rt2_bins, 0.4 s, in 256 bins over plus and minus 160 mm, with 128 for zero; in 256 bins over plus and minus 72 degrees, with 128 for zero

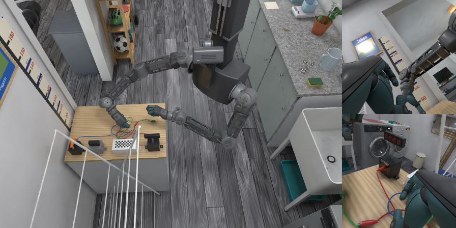R 561 -310 86, -33 14 -93, 32 95 3, 11, tips 17 28 107, 17 66 108, 7 43 74, -10 40 66. L 441 -213 197, 47 -73 -49, -26 42 -87, 11, tips 18 -28 106, 17 -66 108, 6 -43 74, -10 -40 66. Base. Camera 975 535 1524, -39 -39 -83, -68 73 -2

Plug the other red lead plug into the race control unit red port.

0 118 132 114 126 130 167 224 128 128 128 128 128 128 128 128 128 128 128 128 128 128 128 128 128 128 224 128 128 128 128 128 128 128 128 128 128 128 128 128 128 128
